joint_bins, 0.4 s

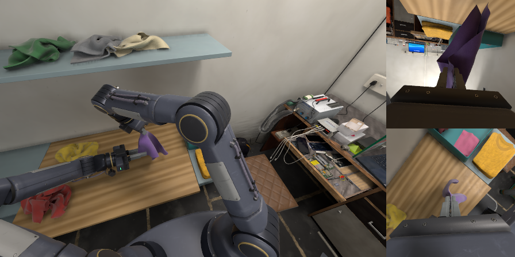R joints -45 51 -3 63 -31 81 -86, 505 77 1109, 22 -22 -95, -70 -71 0, 2. L joints 44 47 34 107 46 47 44, 476 103 1002, 20 -95 -25, 98 21 -1, 15. Torso joints 559. Base. Camera 50 -20 1572, 65 -19 -73, -28 -96 0

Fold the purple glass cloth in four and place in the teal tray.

128 128 128 128 128 128 128 0 127 127 128 127 128 128 129 18 128 128 128 128
